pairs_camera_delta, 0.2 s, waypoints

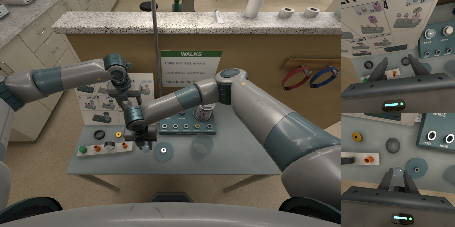R -121 165 706, 0 57 82, 100 1 0, 38. L -189 -27 717, 0 51 86, 100 1 -1, 74. Base. Head 0 55. Camera 749, 0 -57 -82

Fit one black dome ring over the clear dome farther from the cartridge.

R: position x=+36 y=-63 z=+1 rotation rx=-0.1 ry=+0.1 rz=-0.1 grip=-2 | L: position x=-66 y=+32 z=+9 rotation rx=-1.6 ry=-0.2 rz=-0.5 | base forward=+0 left=+0 turn_left=+0.0
